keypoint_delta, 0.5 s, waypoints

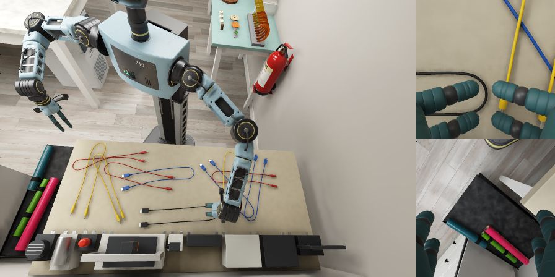R -628 883 524, 0 100 0, 63 0 -78, 112, tips 19 -66 131, 19 66 131, -19 66 131, -19 -66 131. L 169 950 115, -1 99 16, 100 0 5, 11, tips 19 14 109, 19 -14 109, -19 -14 109, -19 14 109. Base. Camera 984, 11 88 46, 99 -13 0

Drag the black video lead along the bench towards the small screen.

R500500500500500500500500500t500500500i500500500m500500500r500500500 L499539501495498510504498510t500499501i500501500m500501500r500499500 B500500500
